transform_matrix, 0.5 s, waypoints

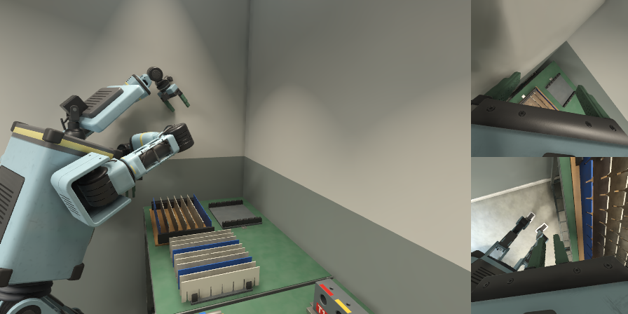R 331 32 141, 1 1 -100, 85 -53 0, 17. L 666 66 539, 61 -18 -77, 2 -97 25, 110. Base. Camera -339 -1066 580, 79 59 -20, 60 -80 3
right matrix: 0.532 0.847 0.005 0.331 0.847 -0.532 0.009 0.032 0.010 -0.001 -1.000 0.141; gripper: 0.017
left matrix: 0.793 0.024 0.609 0.666 0.171 -0.968 -0.184 0.066 0.585 0.250 -0.771 0.539; gripper: 0.110
base: 0.000 0.000 0.000

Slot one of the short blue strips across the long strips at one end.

right matrix: 0.907 0.420 0.003 0.357 0.420 -0.907 0.004 -0.143 0.004 -0.003 -1.000 0.136
left matrix: 0.793 0.024 0.609 0.665 0.171 -0.968 -0.185 0.066 0.585 0.250 -0.771 0.540
